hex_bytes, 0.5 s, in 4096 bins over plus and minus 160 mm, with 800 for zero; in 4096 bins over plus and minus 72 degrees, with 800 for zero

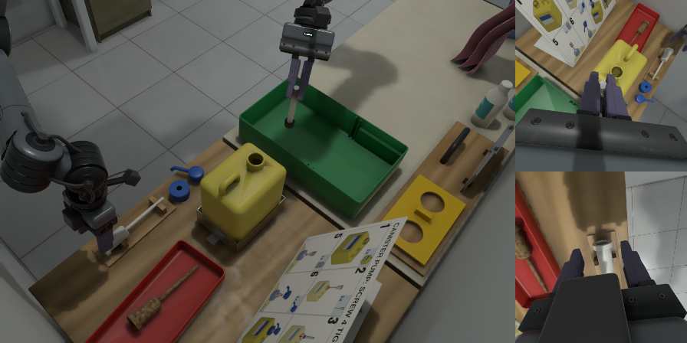R -276 794 384, -11 99 -13, -76 0 65, 56. L 112 570 591, -16 70 -69, -97 0 22, 10. Base. Camera 887, 6 82 58, 100 -7 0

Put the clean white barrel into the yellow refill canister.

7DA800A2080080080067E800800800800800800FFF800800800
